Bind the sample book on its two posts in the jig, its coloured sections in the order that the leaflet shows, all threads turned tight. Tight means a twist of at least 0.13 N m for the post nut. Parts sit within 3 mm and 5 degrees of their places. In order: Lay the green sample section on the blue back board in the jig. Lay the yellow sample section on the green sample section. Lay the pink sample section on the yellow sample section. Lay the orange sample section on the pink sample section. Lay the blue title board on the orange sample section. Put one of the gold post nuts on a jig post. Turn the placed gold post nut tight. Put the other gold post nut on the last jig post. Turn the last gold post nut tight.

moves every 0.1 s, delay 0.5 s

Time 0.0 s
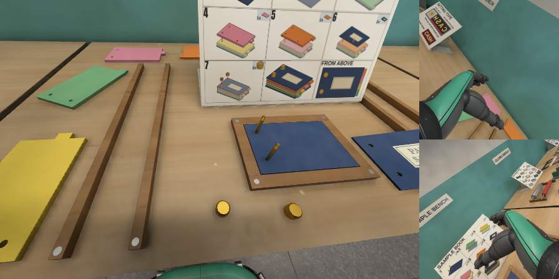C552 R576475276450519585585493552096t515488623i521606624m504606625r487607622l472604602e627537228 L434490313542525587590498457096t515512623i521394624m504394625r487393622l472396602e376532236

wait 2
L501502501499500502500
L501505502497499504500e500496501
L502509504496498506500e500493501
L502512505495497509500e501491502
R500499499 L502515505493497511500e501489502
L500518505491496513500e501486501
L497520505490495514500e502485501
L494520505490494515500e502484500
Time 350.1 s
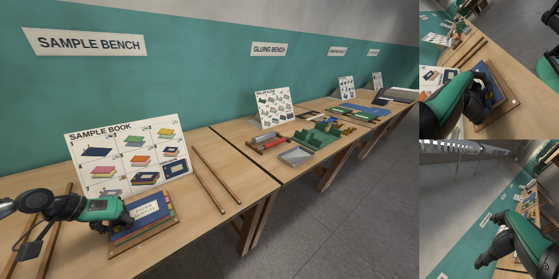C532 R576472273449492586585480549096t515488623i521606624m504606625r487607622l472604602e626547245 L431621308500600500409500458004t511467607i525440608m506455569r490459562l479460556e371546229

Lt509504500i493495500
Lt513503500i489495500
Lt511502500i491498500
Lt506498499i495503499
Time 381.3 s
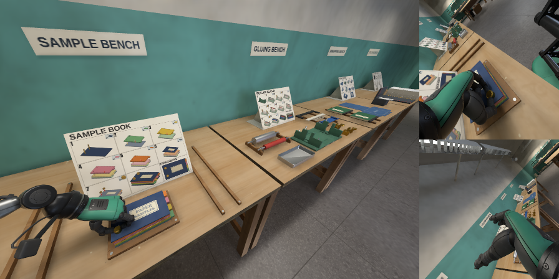C532 R576472273449492586585480549096t515488623i521606624m504606625r487607622l472604602e626547245 L431621308500600501406500465005t519468606i518439608m506455563r490457556l478458551e371547231

L501500498500504500500
L501500498500504500500
L501500498499504501500
L501500498499505501500
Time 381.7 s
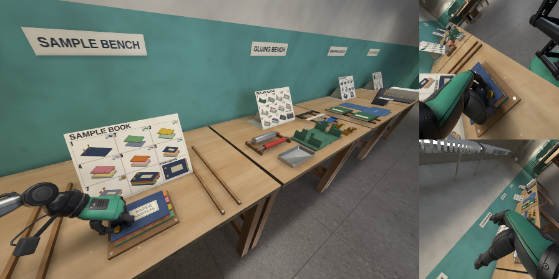C532 R576472273449492586585480549096t515488623i521606624m504606625r487607622l472604602e626547245 L431621308500600500405500470005t519468606i518439608m506455563r490457556l478458551e372547232

L501500498500505500500
L501500498500504500500t498483490i504518489
L501500498500504501500
L501500498500508501500
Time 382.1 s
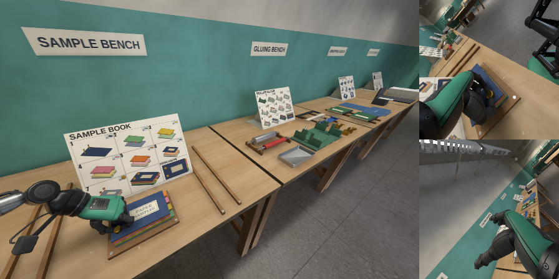C532 R576472273449492586585480549096t515488623i521606624m504606625r487607622l472604602e626547245 L431622308500600501403500476005t520468606i518439608m506455563r490457556l478458551e372548233

L500499499500499500500
hold
hold
hold
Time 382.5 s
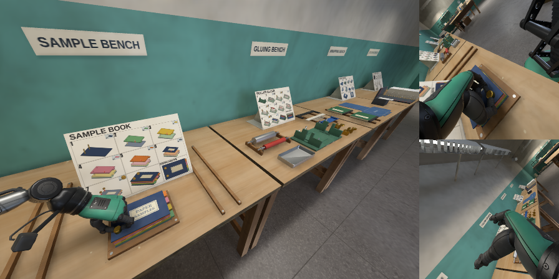C532 R576472273449492586585480549096t515488623i521606624m504606625r487607622l472604602e626547245 L431622308500600500402501482005t519468606i518439608m506455563r490457556l478458551e372548234

hold
Lt500488493i503514492
Lt500496498i501504498
Lt500501500i500499500
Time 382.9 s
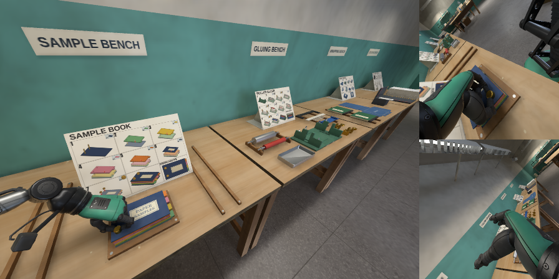C532 R576472273449492586585480549096t515488623i521606624m504606625r487607622l472604602e626547245 L431621308501600500402501481005t517468606i518439608m506455563r490457556l478458551e372548235

Lt500502500
Lt500503500i500498500
Lt500503500i500498500
Lt499506500i499493499m500501502r500501502l500501501
Lt500504500i499494499m500501506r500501504l500501503
Lt500502500i500496499l501502506
Lm500500506r500501506l500501504
Li500501500m500500506
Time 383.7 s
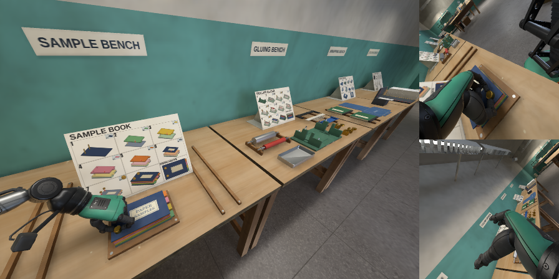C532 R576472273449492586585480549096t515488623i521606624m504606625r487607622l472604602e626547245 L431621308500600500402501481009t517470607i518437609m506455563r490457556l478458551e372548235

L500500500r500501505l500500502
Lr500501503
Lr500500502
L500500499499500501500r500500501l500500502
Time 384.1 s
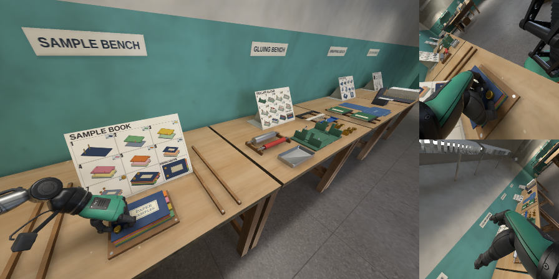C532 R576472273449492586585480549096t515488623i521606624m504606625r487607622l472604602e626547245 L431621308500600500402500482016t517475607i517431608m506456569r490458560l478460555e372548235

hold
hold
Ll501501501
L501500499t500495500i500505500
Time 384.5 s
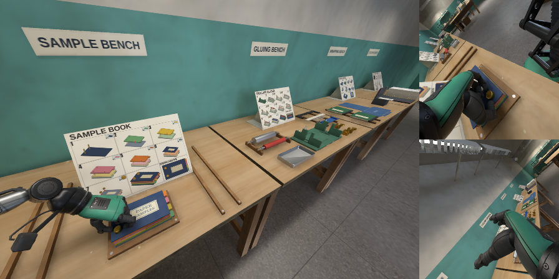C532 R576472273449492586585480549096t515488623i521606624m504606625r487607622l472604602e626547245 L431621308500600500402500481015t517474607i517432608m506457574r490460565l478460557e372548235

L501500498
Li501505500
Li501505500
Lt500503500i501505500
Lt500502500i500501500
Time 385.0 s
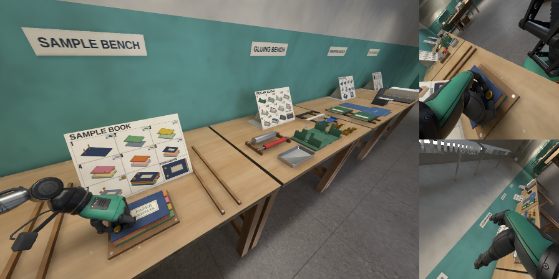C532 R576472273449492586585480549096t515488623i521606624m504606625r487607622l472604602e626547245 L431621308499600500402499482015t517474607i517432608m506457574r490460566l478461559e372548235

Lt501495497i501506496m500500499r500500499l500500499
Lt501487494i502512492m500500497r500500497l500500497
Lt502482491i503516490l501500497
L499499500500501500500m500500497r500500497
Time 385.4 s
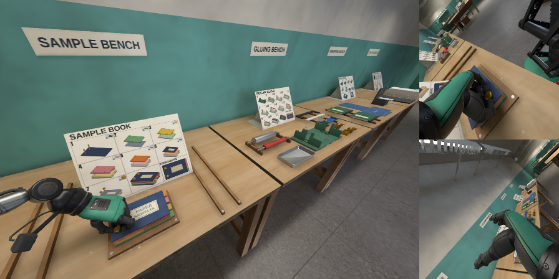C532 R576472273449492586585480549096t515488623i521606624m504606625r487607622l472604602e626547245 L431622307499600500402499482008t517470607i518438608m506457574r490460566l479461559e372548235

L500499500500504500500t502483492i504518490m500500497r500500497l501499497
L500499499500508500500m500500497
L501500499500511500500t501483491m500500497r500500497
L500500500500511500500m500500497r500500497l500500498
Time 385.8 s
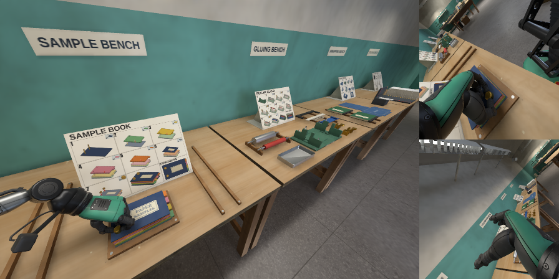C532 R576472273449492586585480549096t515488623i521606624m504606625r487607622l472604602e626547245 L431622307499600499402499482006t517469606i518439607m506457572r490460564l479461558e372548235

L501500500500511500500
L501500499500510500500m500500497r500499497l500499498
L501500499500508500500
L501500499500506500500
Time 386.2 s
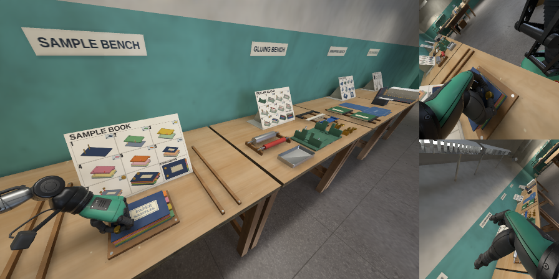C532 R576472273449492586585480549096t515488623i521606624m504606625r487607622l472604602e626547245 L431621307500600500401500489006t518469606i518439608m506456568r490460561l479460554e372549236

L501500499500504500500i504518488m500499498r499499499l500499499
L501500499500504500500
L500500500500500500500
Lt498483490m500499500r500498499
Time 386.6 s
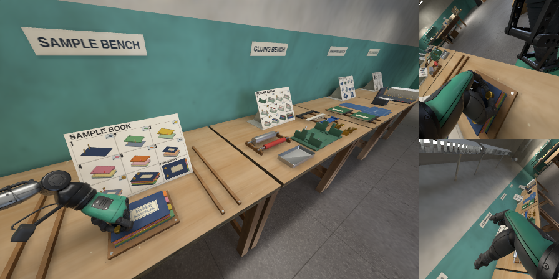C532 R576472273449492586585480549096t515488623i521606624m504606625r487607622l472604602e626547245 L431621307500600500400500504006t520469607i518439608m506456565r491460558l479460552e373550239

hold
hold
hold
Lt499483492i504517489
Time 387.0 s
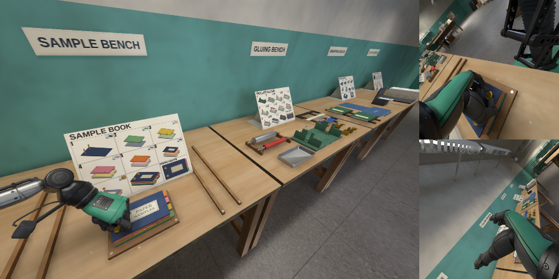C532 R576472273449492586585480549096t515488623i521606624m504606625r487607622l472604602e626547245 L432621307500600500400500509006t520469607i518439608m506455563r490459557l478458551e374550241

Lt499492496i502509495
Lt500501500i500501500
Li500499500
Lt500502500i500498500
Lt500502500i500497500
Lt499504500i499497500
L500499500t498509499i499491499m500501505r500501502l500502502
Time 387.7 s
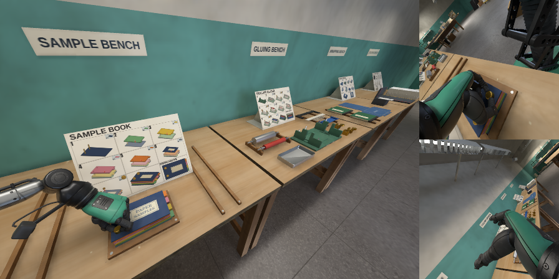C532 R576472273449492586585480549096t515488623i521606624m504606625r487607622l472604602e626547245 L431621307500600500400500507007t520469607i518439608m506455563r490457556l478458551e374550241

Lt495512500i498487499m500501506r500502506l500502505
Lt496511502i498486501m500500506r500502504l500501504
Li499491501m500500506r500503504l500501503
Lt499503501m500501505r500502503l500500502
Lm500501504r500501503
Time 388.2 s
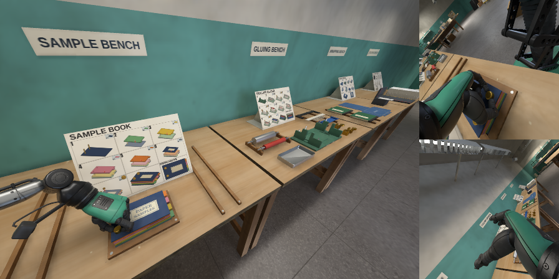C532 R576472273449492586585480549096t515488623i521606624m504606625r487607622l472604602e626547245 L431621307500600500400500508013t520473607i517436609m506455563r490457556l478458551e374550241

Lt499501500r500500502l501500502
Lt500501500r500500502
L500496500r500500502l501500502
L500490500l500500502
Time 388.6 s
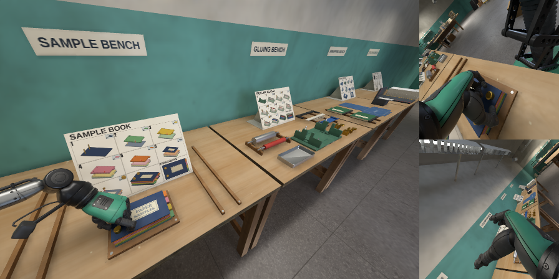C532 R576472273449492586585480549096t515488623i521606624m504606625r487607622l472604602e626547245 L431621307500600500400500508031t516485608i516421609m506456571r490460561l478461556e374550241

L499481499501500501500r500499501
L496473498502500501500t500499500
L488469495506500504500
L477471491510500507500
L471475488513500510500
